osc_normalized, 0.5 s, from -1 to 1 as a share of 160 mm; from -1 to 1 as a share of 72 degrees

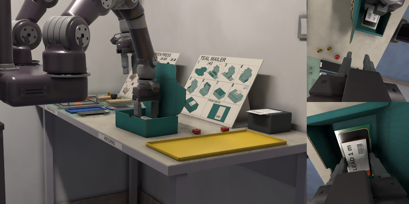R 459 9 42, 0 0 -100, 100 -2 0, 63. L 497 185 209, 0 -11 -99, -100 -5 1, 34. Base. Camera -414 -1302 352, 56 81 -15, 82 -57 1

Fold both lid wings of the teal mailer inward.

[-0.063, -0.184, 0.426, 0.011, -0.001, 0.000, -0.29, 0.000, 0.002, 0.000, 0.000, 0.000, 0.000, 0.27, 0.000, 0.000, 0.000]
